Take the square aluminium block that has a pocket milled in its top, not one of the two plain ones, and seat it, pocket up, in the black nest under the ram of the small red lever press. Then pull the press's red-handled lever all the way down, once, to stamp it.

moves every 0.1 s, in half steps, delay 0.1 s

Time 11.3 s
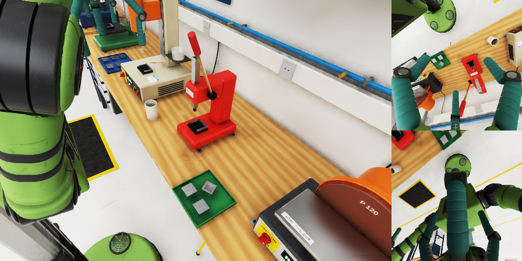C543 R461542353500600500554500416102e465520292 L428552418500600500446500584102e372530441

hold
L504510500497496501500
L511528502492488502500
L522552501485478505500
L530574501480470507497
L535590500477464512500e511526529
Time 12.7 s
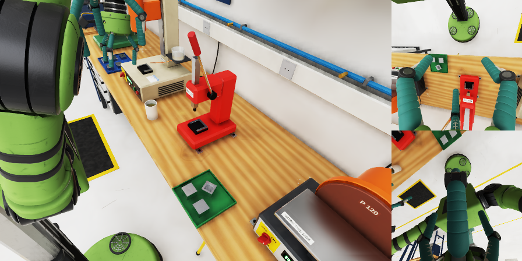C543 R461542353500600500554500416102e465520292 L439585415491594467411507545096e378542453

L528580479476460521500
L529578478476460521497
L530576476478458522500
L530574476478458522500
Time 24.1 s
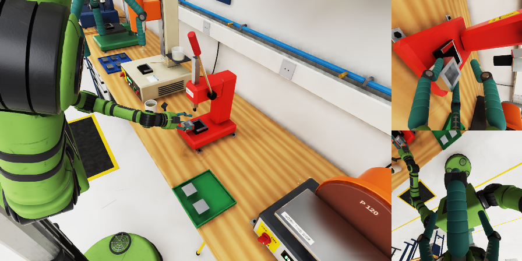C543 R461542353500600500554500416102e465520292 L495680461575546548532412535059e385643446

L547504530
L544504528
L537506524
L528506516
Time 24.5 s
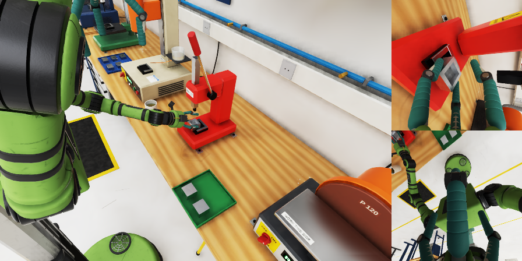C543 R461542353500600500554500416102e465520292 L504682466575546548532412535059e394642444

L516504512
L509502505
hold
hold
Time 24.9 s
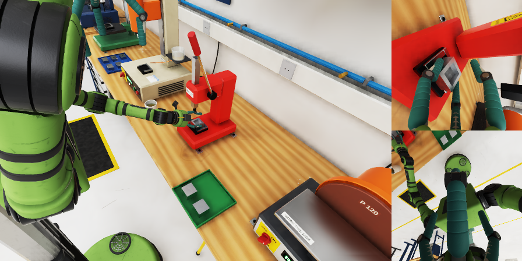C543 R461542353500600500554500416102e465520292 L507683468575546548532412535059e396642444

hold
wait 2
L498500499500500500510
L498500499500500500508
hold
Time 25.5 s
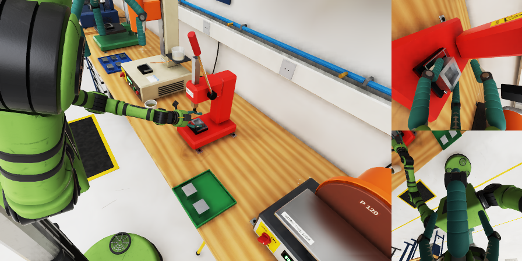C543 R461542353500600500554500416102e465520292 L507683468575546548532412535064e396642444

hold
L486498492
L473498482
L453496470
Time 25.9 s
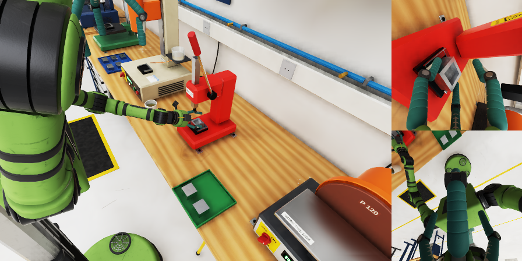C543 R461542353500600500554500416102e465520292 L506683468575546548532412535067e394642444

L438492459498500499500
L430476450494504494500
L427456446490506489500
L433428444482512483500e413474534
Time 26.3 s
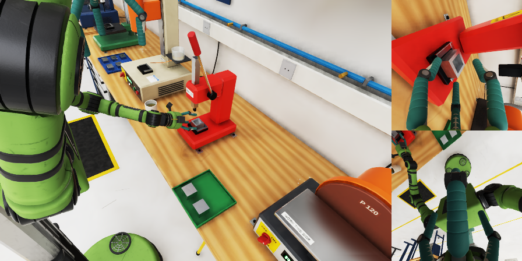C543 R461542352500600500554500416102e465520292 L497681461576546546531412536067e384643445

L438406443474516478500
L446390443470518473500
L448382442466520471500
L453378445466522471500
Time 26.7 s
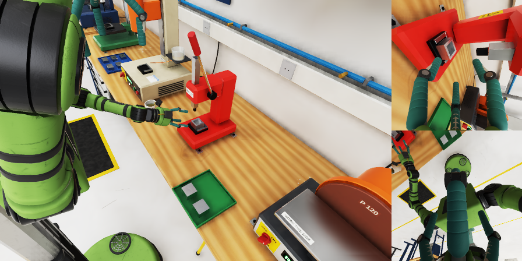C543 R461542353500600500554500416102e465520292 L487667453584541535524414545067e370637451

L457374447466522471503
L464372451466522471503
L469368454465522468500
L477366461465520468500
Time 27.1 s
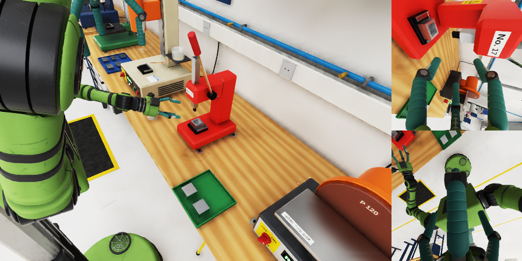C543 R461542352500600500554500416102e465520292 L481650446592534520517419556070e362630455

L482362464465520468500
L489360468467522469500
L494358471466522471505
L500356477466522471500
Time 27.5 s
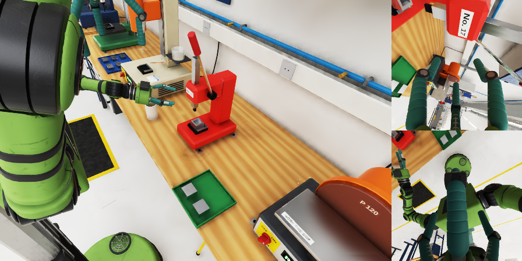C543 R461542352500600500554500416102e465520292 L478626439598518503511430570073e355619459

L505354480466520471500
L507354483467520469500
L509352484467520469504
L512356484469520470500
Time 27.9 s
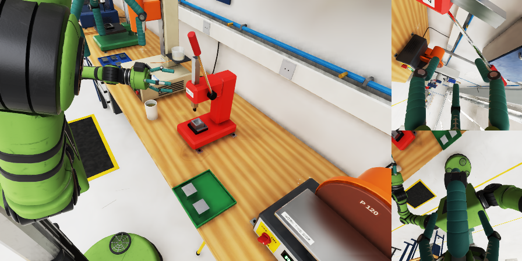C543 R461542353500600500554500416102e465520292 L478604436599502490509442581078e356613462

L516360484470518473500
L528374484475516476500
L539390486477514480500
L543414486484510484500
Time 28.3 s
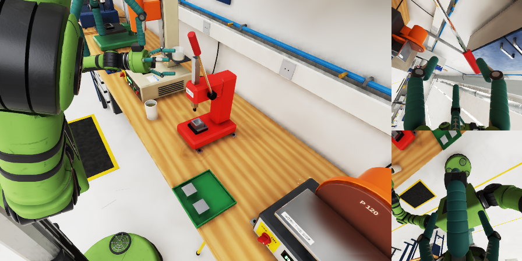C543 R461542352500600500554500416102e465520292 L481583434597486482510454588079e364612464

L542438488488508488500
L528462491
hold
hold
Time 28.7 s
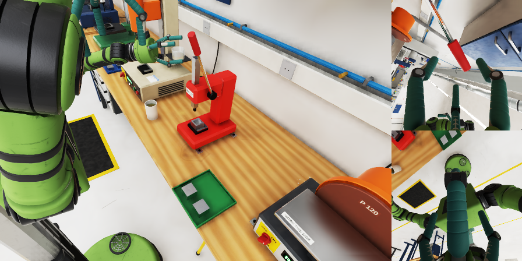C543 R461542353500600500554500416102e465520292 L487573432595479479511460591079e372612465

hold
hold
hold
L514498499500500500497
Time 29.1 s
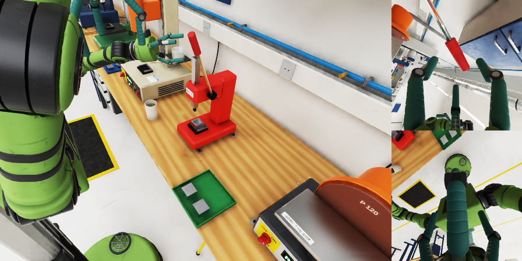C543 R461542353500600500554500416102e465520292 L487572432595478479511460591079e372612465

L528494496500500500491
L548490493
L561486492500498500488
L564488489
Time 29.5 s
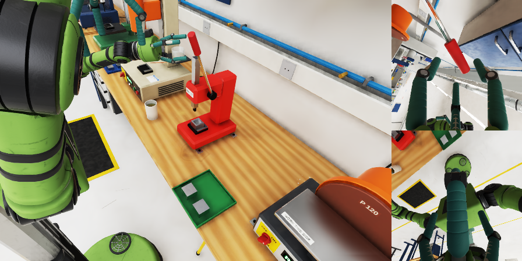C543 R461542353500600500554500416102e465520292 L491572431595478479511460591070e376612465

L560488489500500500490
L547490491
L535492492e536490498
L519494495
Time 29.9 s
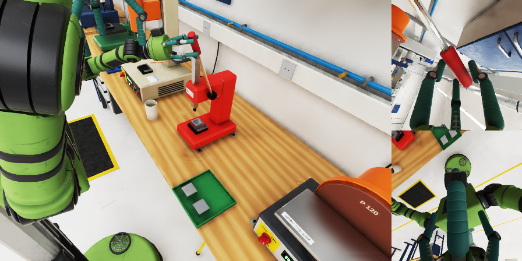C543 R461542352500600500554500416102e465520292 L501570429595478479511460591050e388612464

hold
hold
L500500500500500500483
hold
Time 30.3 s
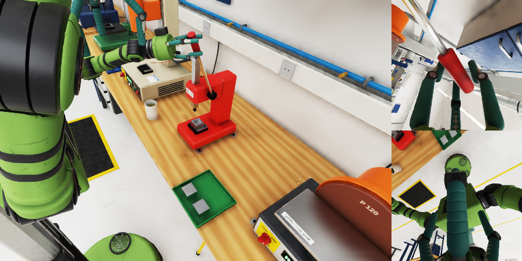C543 R461542352500600500554500416102e465520292 L503569429595478479511460591050e389612464

hold
hold
L498500499
L488506493504502498500
L475514483509506493500
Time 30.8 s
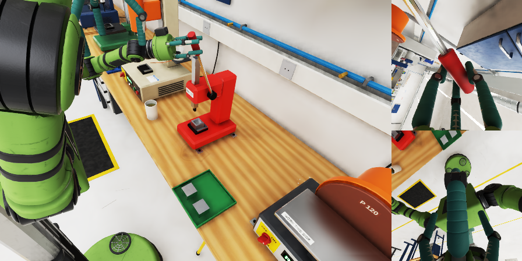C543 R461542353500600500554500416102e465520292 L503569429595478479511460591037e389612464

L455528469517512487500
L438542459525516482500
L427558450531520479500
L422568447536520477500
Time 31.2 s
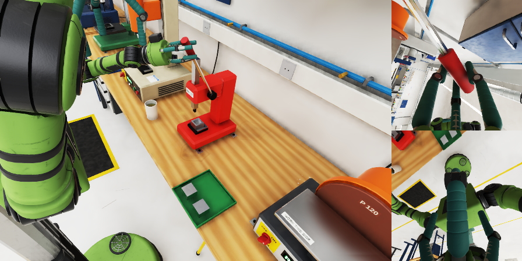C543 R461542353500600500554500416102e465520292 L495574424591472470513450586038e382617463

L422578447538520478500
L425584447541520478500
L430590450543518479500
L435596453543518479500
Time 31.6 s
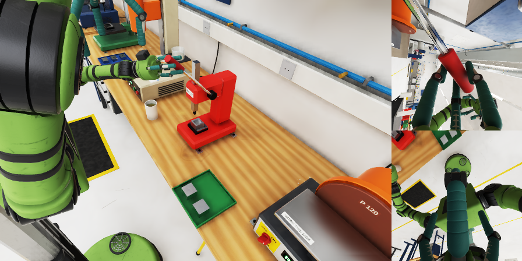C543 R461542353500600500554500416102e465520292 L483586416583468455513433573037e370620462

L439602457544516480500
L444606460544514480500
L451610464546514481500
L456614467548512482500
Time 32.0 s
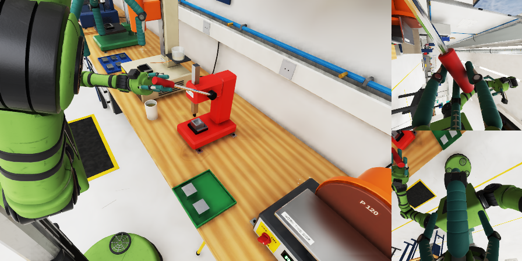C543 R461542353500600500554500416102e465520292 L474602410575469442509418556038e363622460

L463616472548510482500
L469620475550508483500
L474622480550508483500
L481624484550506483500
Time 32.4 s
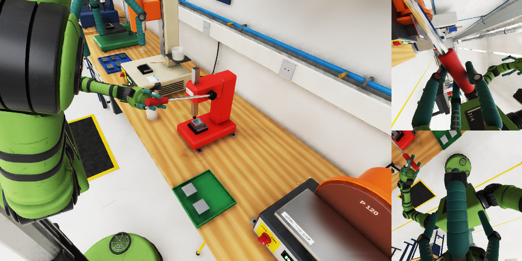C543 R461542353500600500554500416102e465520292 L468619407569476432501406534038e360624458

L487626490550504483500
L494624494548502482500
L498618499545500482500
L503608502541498485500
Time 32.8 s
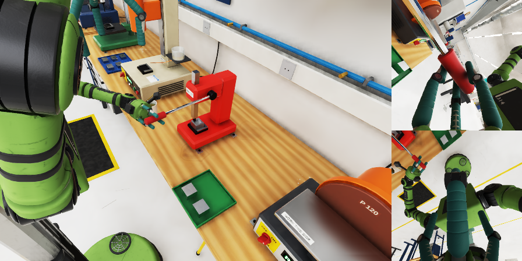C543 R461542352500600500554500416102e465520292 L466638405566487426492401511037e362628456

L507594504536498486500
L509578505530496488500
L509564505524496491500
L509552505521496492500
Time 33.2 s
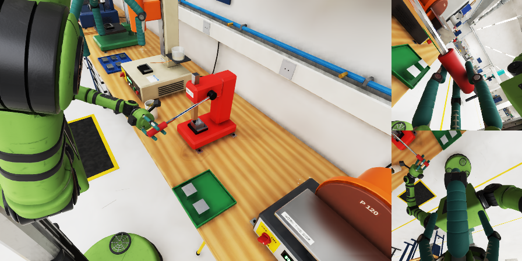C543 R461542353500600500554500416102e465520292 L467651406566494425484401495037e363632453

L510540503516498493500
L508530502510498494500
L506522501509498496500
L506524501
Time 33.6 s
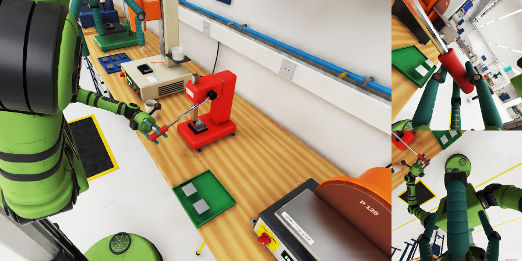C543 R460541352500600500554500416102e465520292 L468654406566495425481402490037e365634452

L506524501
hold
hold
hold
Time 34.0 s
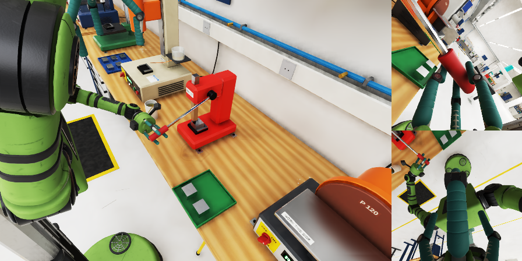C543 R460542352500600500554500416102e465520292 L468655407566495425480403489038e365635452

L501496498498500508500
L497468494489500515500
L493434491477502519500e484464523
L492400490466502519500e481460524
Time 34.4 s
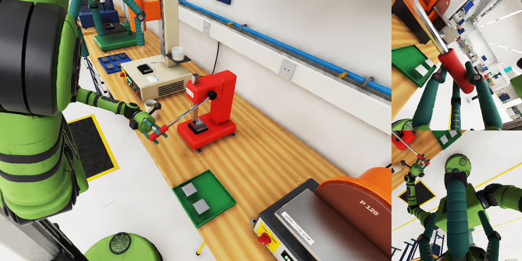C543 R461542353500600500554500416102e465520292 L467652406566495425485401493037e363632453

L495382493458502520500e484460523
L500378496454500519500e487466518
L506376501452500518500
L513376505453498517500
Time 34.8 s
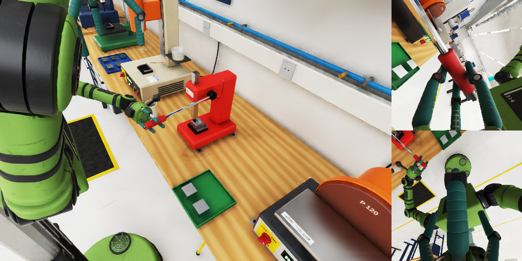C543 R461542352500600500554500416102e465520292 L466634405567487427497401514037e361626457

L519376511450496517500
L523378516451494516500
L529380522452492518500
L536382526452490518500
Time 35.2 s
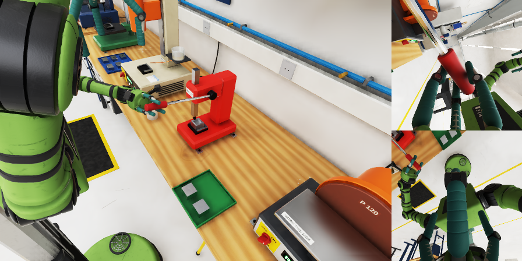C543 R461542352500600500554500416102e465520292 L469617406570478432505406535037e361623459

L540386530454488519500
L545390534454488519500
L552394538455486518500
L557398541457484519500
